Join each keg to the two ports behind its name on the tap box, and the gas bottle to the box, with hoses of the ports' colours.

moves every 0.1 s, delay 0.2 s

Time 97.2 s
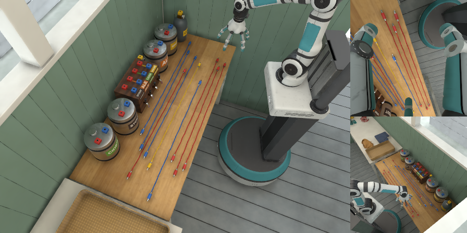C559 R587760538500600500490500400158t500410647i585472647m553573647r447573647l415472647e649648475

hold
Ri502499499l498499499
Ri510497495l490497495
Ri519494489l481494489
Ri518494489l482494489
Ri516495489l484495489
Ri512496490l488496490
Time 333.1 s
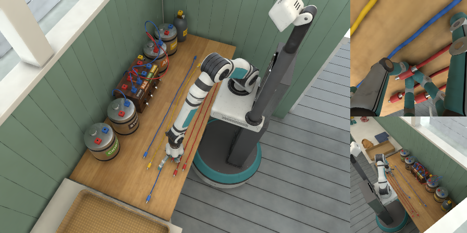C559 R496845388495600492587501451013t500487645i600468639m507513645r492514645l390465631e542696429

hold
hold
R501490501
R501478500
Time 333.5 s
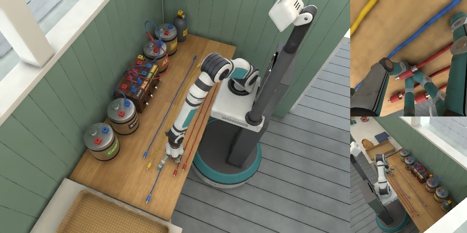C559 R496845388495599491587501451013t500487645i600467639m507513645r492514645l389464629e542696429

R501459500501500501500
R501445503502501502500
R502437518499505505500
R504438535496509506500
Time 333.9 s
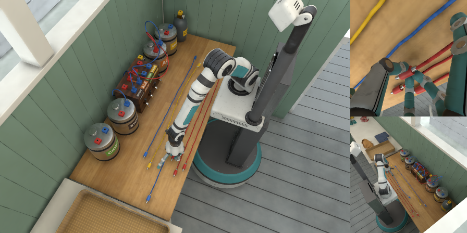C559 R496837388494599492587501451013t500487645i600468639m507513645r492514645l388464629e546691432

R503441548495513506500
R502445554495516506500
R500449557495521505500
R498451559495526503500
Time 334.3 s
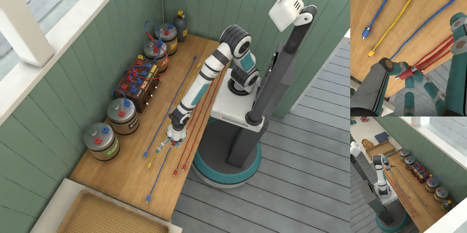C559 R497811401485598489581506441013t500487645i599468639m507513645r492514645l388464629e563675449

R496455561494531501500
R494460561494536500500
R493466559494539500500
R492471555493540499500
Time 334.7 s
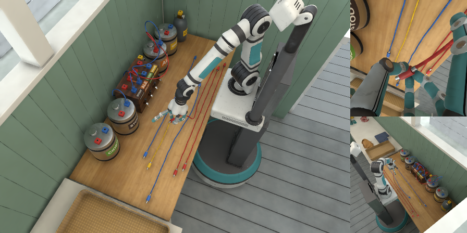C559 R496790425475596487554503416013t500487645i599468639m507513645r492514645l388464629e585667467

R492476552493540499500
R492479549493540499500
R493482547492540500500
R493484546491540501500
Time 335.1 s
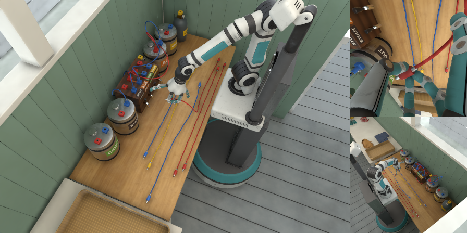C559 R493776451470595493493491401013t500487645i599468639m507513645r492514645l388464629e600667472

R493486545491539502500
R494487544491539502500
R495487543491539503500
R495488542491539504500
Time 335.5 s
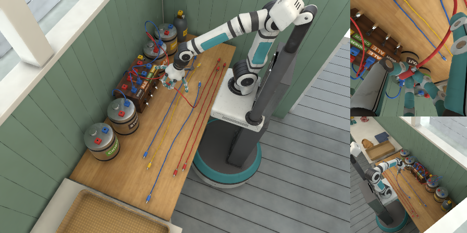C559 R490770470466594499441478423013t500487645i599468639m507513645r492514645l388464629e604667470

R496489541490539505500
R496490541490538505500
R497490541490538506500
R498490541489538508500
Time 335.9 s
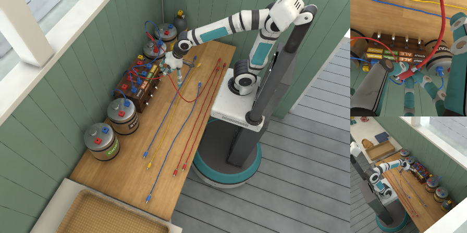C559 R488766486462592505413466464013t500487645i599468639m507513645r492514645l388464629e604667469

R499490540489538509500
R499491540489537510500
R499491540489537511500
R501491540489536512500
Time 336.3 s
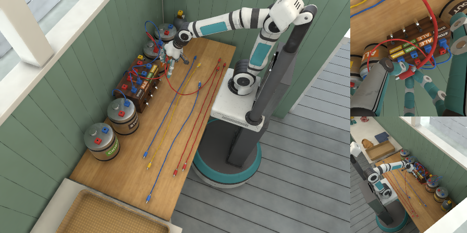C559 R487761503457590513413456521013t500487645i599468639m507513645r492514645l388464629e604667467

R502491539489536514500
R502491539489535515500
R503491540488534517500
R504490542489534519500
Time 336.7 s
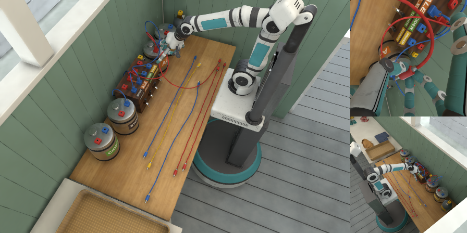C559 R487757522450583524452451573013t500487645i599468639m507513645r493514645l388464629e603667465

R507489550494531521500
R510488559500527523500
R513489562507520523500
R513490561514514521500
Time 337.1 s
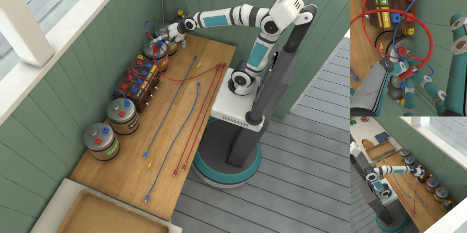C559 R488753539443574537499455589013t500487645i599467639m507513645r493514645l388464629e602667465

R514492554514510518500
R513495544510507515500
R510497535505505517500
R509499532497505522500
